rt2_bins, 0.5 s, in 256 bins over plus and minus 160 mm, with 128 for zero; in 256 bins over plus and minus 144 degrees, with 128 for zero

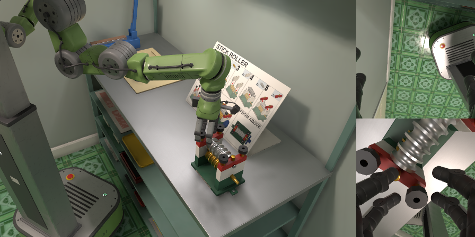R 136 -683 162, -1 0 -100, -98 -18 1, 39, tips 19 -27 147, 18 28 147, -18 28 146, -18 -28 147. L 418 256 161, 0 0 -100, -38 -92 0, 126, tips 18 74 147, 18 -74 147, -18 -74 147, -18 74 147. Base. Camera -535 -936 809, 68 36 -63, 48 -88 2

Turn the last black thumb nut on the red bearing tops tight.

0 128 128 127 128 128 129 182 128 130 128 128 126 128 128 126 127 128 131 128 128 128 128 128 128 128 0 128 128 128 128 128 128 128 128 128 128 128 128 128 128 128
